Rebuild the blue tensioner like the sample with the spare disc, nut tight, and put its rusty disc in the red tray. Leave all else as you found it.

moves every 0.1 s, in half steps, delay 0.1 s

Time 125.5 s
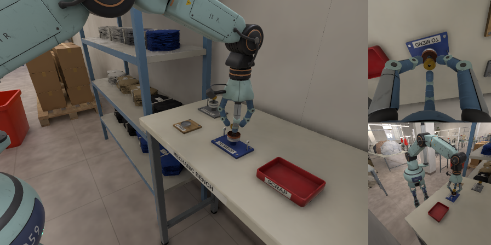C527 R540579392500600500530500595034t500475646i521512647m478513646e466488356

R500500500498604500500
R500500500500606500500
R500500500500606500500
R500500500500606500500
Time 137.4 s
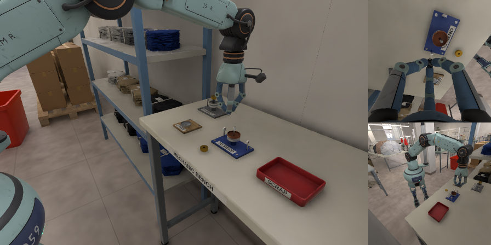C527 R537570406500600500406500467009t500488646i511507647m489506647e464489362

R482544577500490500500
R485560565500490500500
R490572550500490500500
R495570526
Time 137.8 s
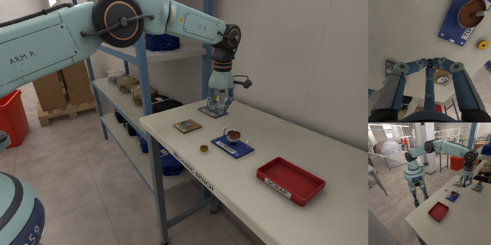C527 R533582422500600499409500459009t500488646i512506646m490506647e463502372

R498562508502498500500
R500542500
R502520498t500504498i495497498m505497498
Rt500501499i498499499m502499499
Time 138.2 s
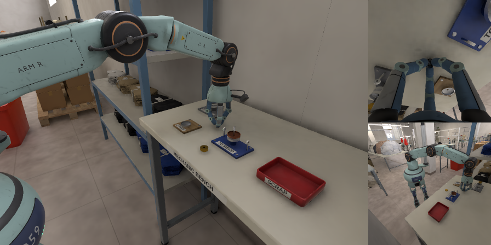C527 R533593424500600500409500458009t500488646i512506646m490506647e464511374

R500502500t500499500i501500500m499501500
Rt500497500i503501500m497502500
Rt500495500i504502500m496502500
Rt500493500i506504500m493504500
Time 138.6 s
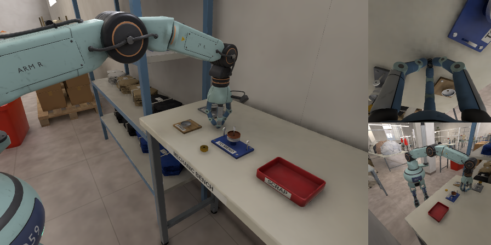C527 R533593424500600500409500458014t500485646i514507647m488508647e464511374

Ri504503500m495503500
hold
hold
hold
R500472500
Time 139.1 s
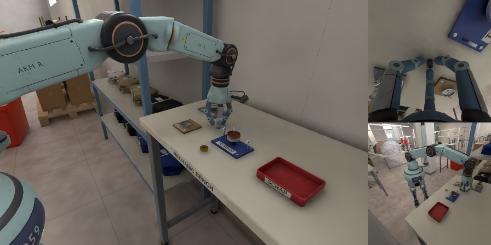C527 R533593424500600500409500458026t500479647i518510647m482511647e464511374

R500444496t500494500i505503500m495503500
R503426482500504500500t500487500i511507500m488506500
R508426464500510500500i510506500
R515436443500510500500m493504500
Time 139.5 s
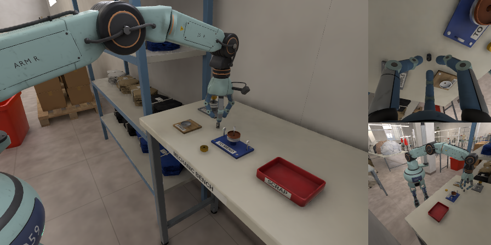C527 R533583423500600500409500459037t500473647i523513647m478513647e464504373

R518454425498510500500
R520466417498510500500
R520480413500510500500
R520502415500514502500
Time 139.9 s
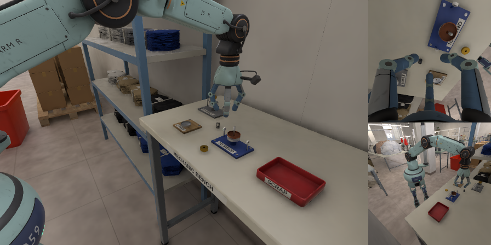C527 R537572408500600500406500466052t500466647i529517647m471517647e464491364

R518520425500514502500
R512536455500508500500
R505546484
R500552500
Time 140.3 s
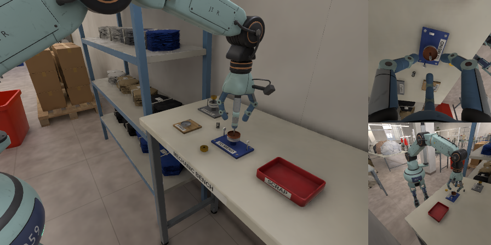C527 R540575392500600501403500474052t500466647i529517647m471517647e465487356

R500548502
R500534500
R500518500
hold
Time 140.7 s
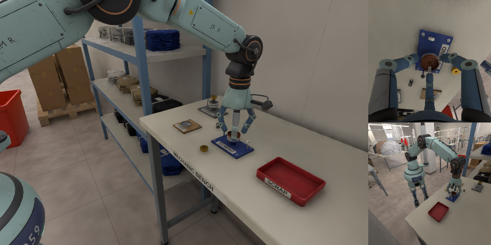C527 R540585392500600500403500474052t500466647i529517647m471517647e467491357

hold
Rt500505500i496497500m505497500
hold
Rt500505500i496497500m505497500
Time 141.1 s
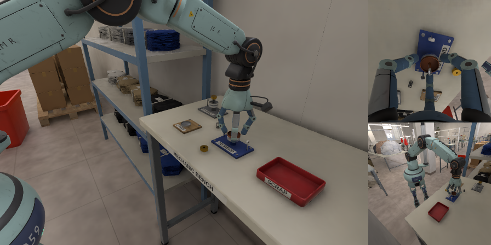C527 R540586392500600500403500474050t500467647i529516647m471517647e467492357

Rt500505500i495498500m505497500
Rt500505500i495498500m505497500
Rt500505500i495498500m505497500
Rt500502499i496498498m505497498
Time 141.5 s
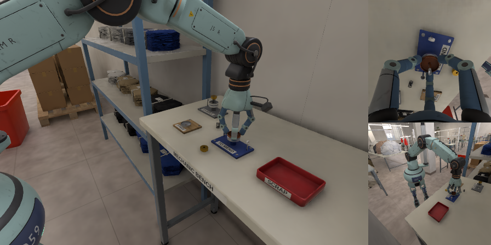C527 R540586392500600500403500474038t500473647i524514647m477513648e467492357

Rt500505497i492495496m509495495
Rt500506497i491495496
Ri492495497
hold
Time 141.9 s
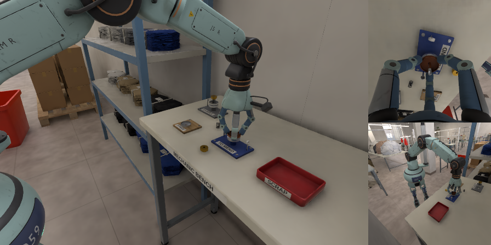C527 R540586392500600500403500474036t500474646i523513646m478513646e467492357

hold
R500476500i492496497
R500452500
R500442500
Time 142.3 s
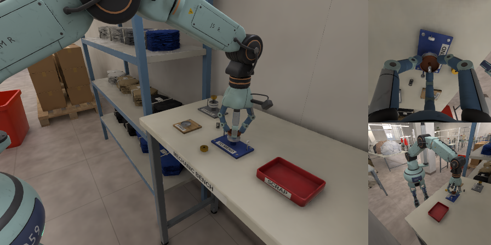C527 R540583392500600500403500474036t500474646i523513646m478513646e467491357

R500446500500504500500
R502460498502516498500
R504476492504530498500
R507486486506536498500
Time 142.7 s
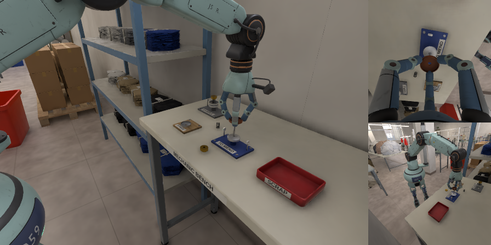C527 R540573392501600502402501483036t500474646i523513646m478513646e465486355

R511490480506536498500
R515490475504536496500
R517492471504536496500
R520494467506536496500
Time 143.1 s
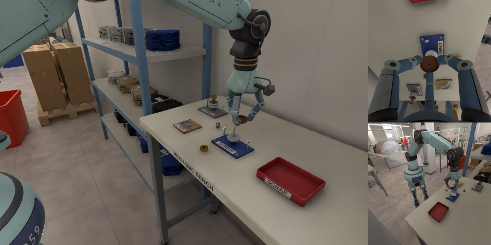C527 R543570387504600505401504510036t500474646i523513646m478513646e464482352

R522496463506536496500
R524498459506536496500
R526500457506536496500
R528504455506536496500
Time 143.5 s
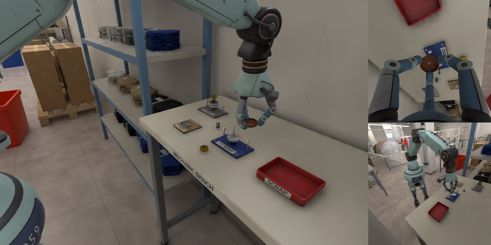C527 R548569379509599508407505537036t500474646i523513646m478513646e465480347

R528506453504536496500
R528506453504536496500
R528506451506536496500
R528508451506536496500
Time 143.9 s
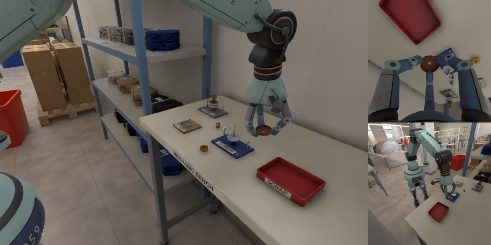C527 R554571369514599509421505562036t500474646i523513646m478513646e466480342

R528510453506536496500i492495497m507495498
R528512455506536496500
R526512457506536496500
R524512459504536496500
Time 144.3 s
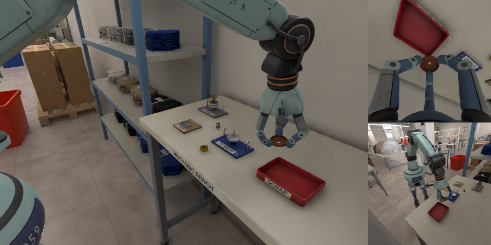C527 R561573358519598510441503581036t500474646i523513646m477512647e468482337

R522514463504536496500
R522518467506536496500
R517518471506536496500
R515518475506536496500
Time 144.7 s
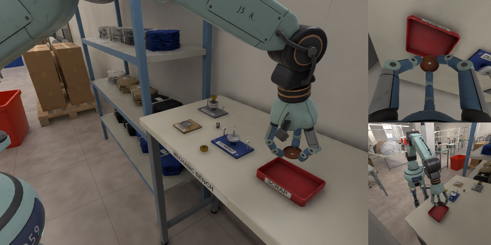C527 R566576350524597508466501594036t500474646i523513646m477512647e470484334

R513518479506536496500
R509520486504536496500
R504518492504534496500m508496497
R500512498504520498500
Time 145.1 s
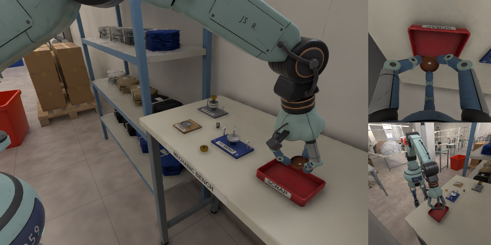C527 R568580346529596505493497600036t500474646i523513646m477512647e471485333

hold
hold
hold
R490520502500504500500
R482542503502510502500
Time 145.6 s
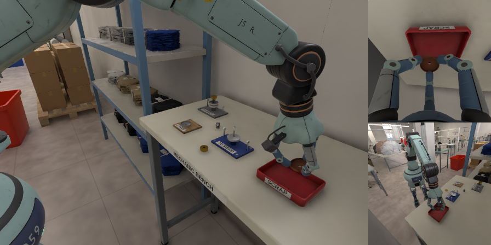C527 R568581346530595505498496600036t500474646i523513646m477513647e471485333

R486546503
R496540502
R500528500
R500518500t500505499i494496498m506497498
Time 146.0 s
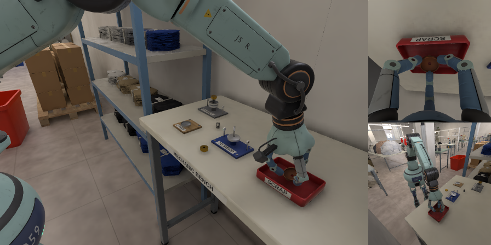C527 R566590347529596504503495600036t500474646i523513646m477513647e472488334

Rt500502499i498499499m502499499
Rt500499500i501501500m499501500
Rt500497500i503502500m497502500
Rt500497500
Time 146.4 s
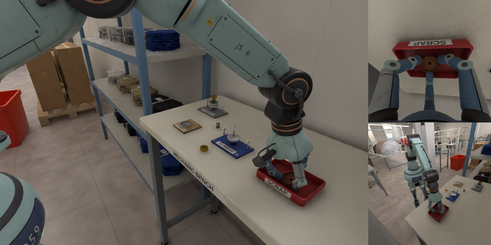C527 R566592347529596504502495600038t500473646i524513647m477513647e473489334

hold
Rm498501500
hold
hold
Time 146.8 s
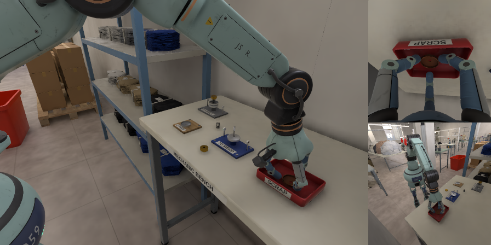C527 R566592347529596504502495600044t500470646i526515647m474515647e473489334

R500476500
R500454500500498500500t500495500i504503500m496502500
R496448502498486496500
R494454508496472492500
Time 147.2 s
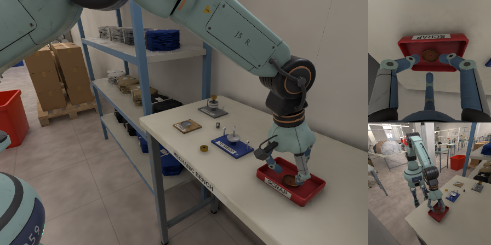C527 R566586347529595505500495600049t500467646i528516647m471516647e472486334

R487458515494464492500
R481462521494464494500
R477464527494464492500
R472466535494464492500
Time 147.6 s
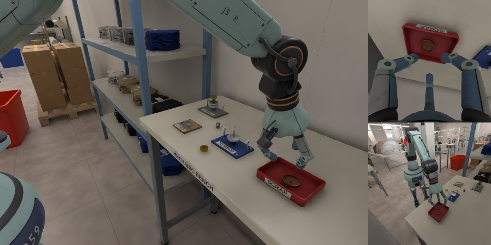C527 R562576351534594510471501596054t500465646i530518647m469517647e465476334

R468468541494464494500
R464472546492464494500
R458474552492464494500
R455476556492464496500
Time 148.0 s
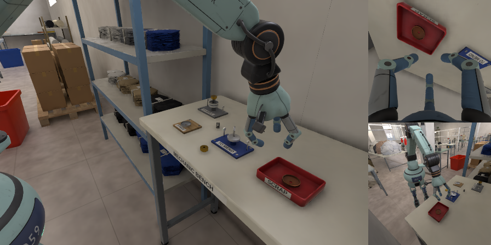C527 R555570360536592513449507586054t500465646i530518647m469517647e460470335

R453480560492466496500
R449484564492464498500
R447486566492464498500
R447488568492464498500
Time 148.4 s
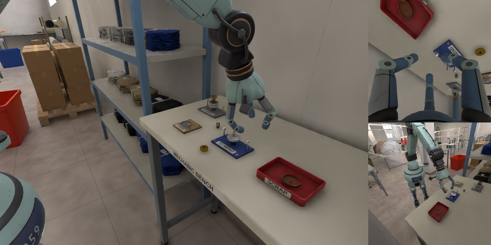C527 R544566374534592517428514568054t500465646i530518647m469517647e453464339

R445492569492464500500
R445496569492464502500
R445498569492464502500
R445500569490466502500
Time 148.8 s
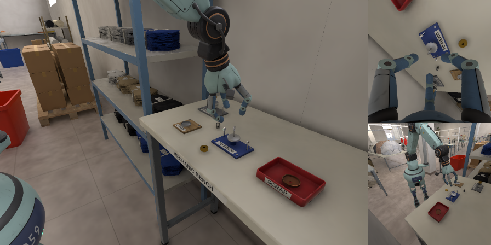C527 R532564389530593520413518545054t500465646i530518647m469517647e447460344

R447504570490464502500
R449508568490464504500
R451510564490466504500
R453512562490466504500
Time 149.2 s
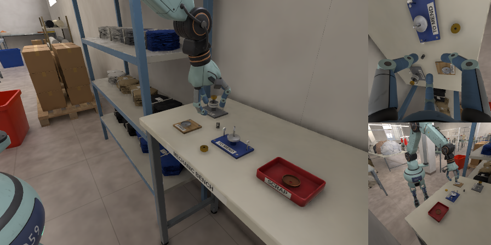C527 R520566404523595519404520519054t500465646i530518647m469517647e444460350

R455516558490466506500
R457518554488464505500
R462522550488464505500
R466524546488466507500
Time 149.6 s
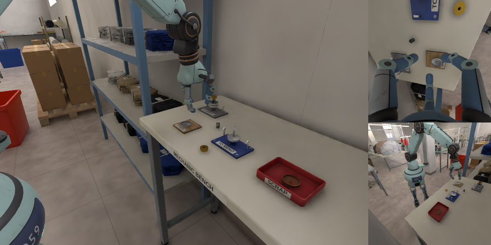C527 R510569416515598515402517491054t500465646i530518647m469517647e444463358

R470526541488466507500
R474530535488466507500
R479534529488468507500
R483536523490466508500
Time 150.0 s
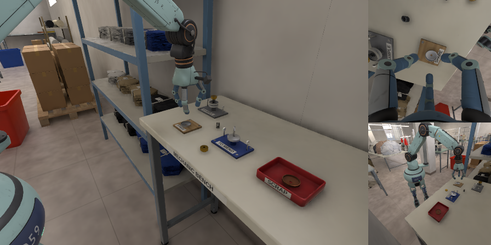C527 R504576425507599508407509465054t500465646i530518647m469517647e445470366

R489538516490466508500
R494536510490468508500
R498522506494482504500
R500508502498494502500
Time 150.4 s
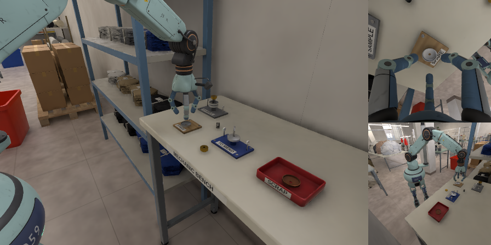C527 R501583428500600501418500443054t500465646i530518647m469517647e448478372

hold
hold
hold
R502514498
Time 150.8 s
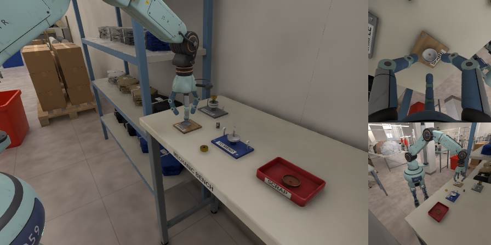C527 R501584428500600500418500442054t500465646i530518647m469517647e448480373

R502528496
R502536496
R500538498
R500530500
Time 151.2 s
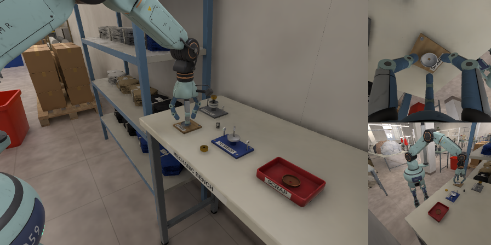C527 R502590427499600500418500442054t500465646i530518647m469517647e450482374

R500518500
hold
hold
Rt500504500i496497500m505497500
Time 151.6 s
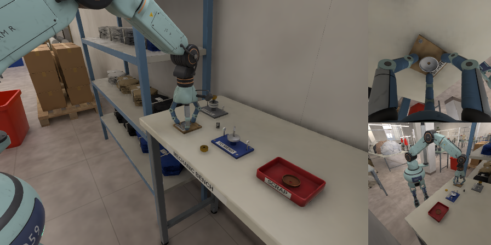C527 R502593427500600500418500442054t500465646i530518647m469517647e451484375

hold
Rt500504500i496497500m505497500
Rt500504500i495498500m505497500
Rt500504500i495498500m505497500
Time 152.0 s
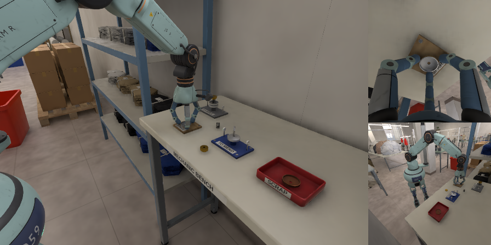C527 R502593427500600500418500442044t500469646i526515647m475514647e451484375

Rt500504500i495498500m505497500
Rt500501500i499499500m502499499
Rt500503499i495497498m506497497
Rt500507498i491494496m510495496
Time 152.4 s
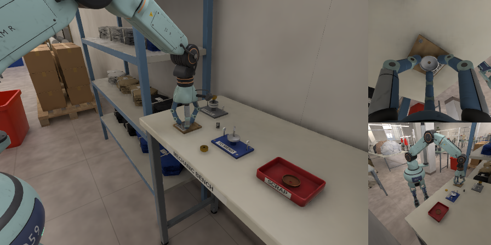C527 R502593427500600500418500442039t500471647i524514647m477513647e451484375

Rm509495496
Ri492495497
hold
Rm507496498
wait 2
R500482500
R502460498500502498500
